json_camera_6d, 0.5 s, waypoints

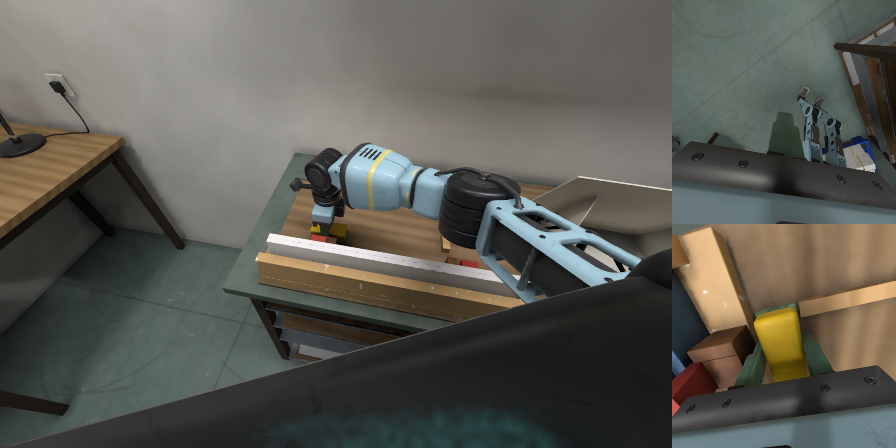R -23 17 740, 0 66 75, 20 -74 64, 45. L -530 183 286, 6 73 68, 85 -40 35, 0. Base. Head -14 49. Camera 1428, 0 -66 -75
{"right": {"position": [-0.023, 0.017, 0.740], "rotation": [-0.979, -0.156, 0.131, 0.203, -0.738, 0.643], "gripper": 0.045}, "left": {"position": [-0.530, 0.183, 0.286], "rotation": [-0.524, -0.560, 0.642, 0.849, -0.400, 0.345], "gripper": 0.000}, "base": [0.000, 0.000, 0.000], "head": [-0.250, 0.851]}

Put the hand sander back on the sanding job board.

{"right": {"position": [-0.023, 0.035, 0.761], "rotation": [-0.979, -0.156, 0.130, 0.203, -0.739, 0.642], "gripper": 0.036}, "left": {"position": [-0.530, 0.183, 0.286], "rotation": [-0.524, -0.559, 0.642, 0.849, -0.400, 0.345], "gripper": 0.000}, "base": [0.000, 0.000, 0.000], "head": [-0.250, 0.851]}
